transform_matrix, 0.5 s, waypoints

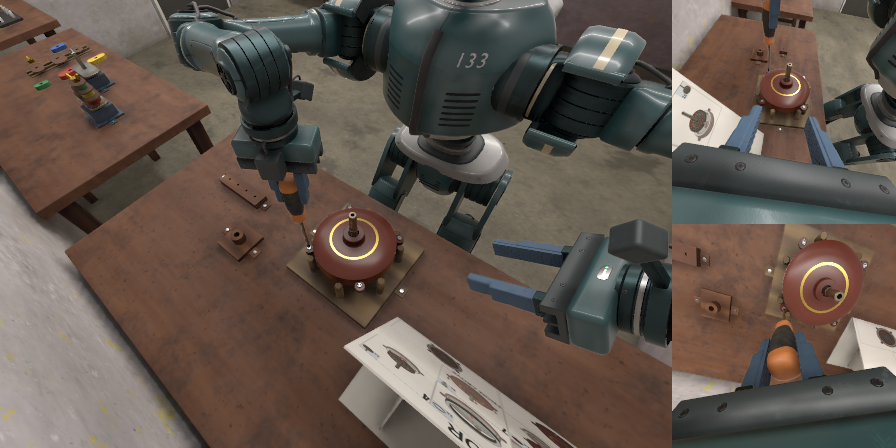R 421 -65 247, 1 1 -100, -49 87 1, 29. L 369 235 272, -1 -84 -54, -100 6 -7, 54. Base. Camera 604 220 623, -39 -41 -82, -64 77 -8
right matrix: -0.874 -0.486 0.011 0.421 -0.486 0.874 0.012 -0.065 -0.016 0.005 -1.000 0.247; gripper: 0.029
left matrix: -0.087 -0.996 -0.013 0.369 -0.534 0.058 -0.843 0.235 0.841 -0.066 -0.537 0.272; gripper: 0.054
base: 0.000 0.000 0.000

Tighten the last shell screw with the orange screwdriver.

right matrix: -0.994 -0.107 0.016 0.419 -0.107 0.994 0.000 -0.065 -0.016 -0.002 -1.000 0.238; gripper: 0.000
